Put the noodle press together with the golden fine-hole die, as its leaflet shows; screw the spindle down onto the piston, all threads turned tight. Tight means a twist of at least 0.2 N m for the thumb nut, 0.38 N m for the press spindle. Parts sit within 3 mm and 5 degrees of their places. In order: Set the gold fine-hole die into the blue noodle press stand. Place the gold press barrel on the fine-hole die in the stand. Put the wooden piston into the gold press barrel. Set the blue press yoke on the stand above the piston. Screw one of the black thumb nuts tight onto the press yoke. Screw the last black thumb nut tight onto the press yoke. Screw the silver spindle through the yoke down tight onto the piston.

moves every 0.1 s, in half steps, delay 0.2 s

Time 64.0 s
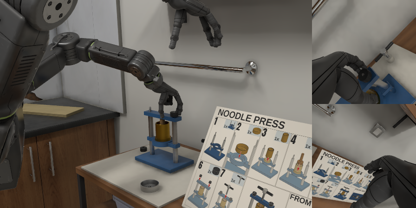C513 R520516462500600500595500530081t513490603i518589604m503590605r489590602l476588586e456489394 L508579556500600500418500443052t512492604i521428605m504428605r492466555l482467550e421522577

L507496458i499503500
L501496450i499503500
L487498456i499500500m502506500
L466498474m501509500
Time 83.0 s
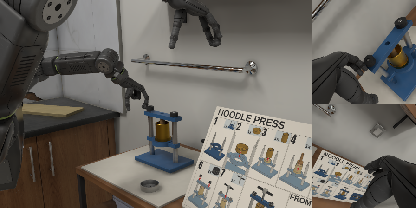C513 R520516462500600500595500530081t513490603i518589604m503590605r489590602l476588586e456489394 L479579583500600500412500453049t512493605i520430605m505431605r491466555l482467550e385540592

L539498445
L525498430
L499496437
L475496454i500502500m501505499
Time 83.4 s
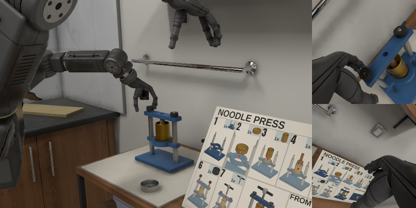C513 R520516463500600500595501530081t513490603i518589604m503590605r489590602l476588586e456489394 L487579577500600500412500453054t513493605i520427605m504424606r491466555l482467550e394536590

L455498483m501507499
L446500510
L450500539m499504499
L458502558m498503500
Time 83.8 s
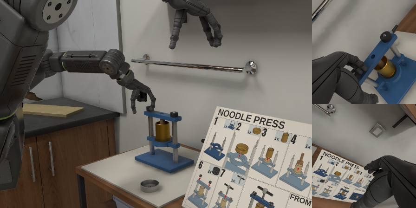C513 R520516462500600500595500530081t513490603i518589604m503590605r489590602l476588586e456489393 L483578572501600500411501453052t512493605i520429605m507428605r491466555l482467550e393536590

L486502565
L514502555m499498501
L538498525m499498500e530482497
L547498492m499498500e546472494
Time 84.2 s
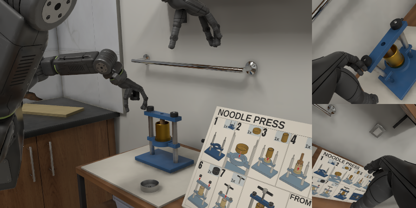C513 R520516463500600500595500530081t513490603i518589604m503590605r489590602l476588586e456489394 L478579582500600500412500453050t512493605i520430605m506431605r491466555l482467550e385540592

L545496464
L537496445m500499500
L521498433i502502500
L502498435i502505500
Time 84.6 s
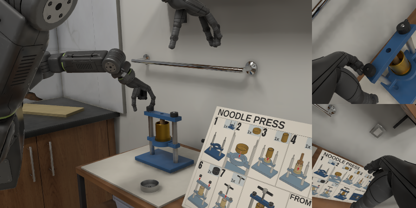C513 R520516463500600500595500530081t513490603i518589604m503590605r489590602l476588586e456489394 L485579581500600500412500453053t513493605i518425605m505430605r491466555l482467550e390537591

L476498457
L456498480i500501500m501507500
L444498511m501506500
L447500535m500505500
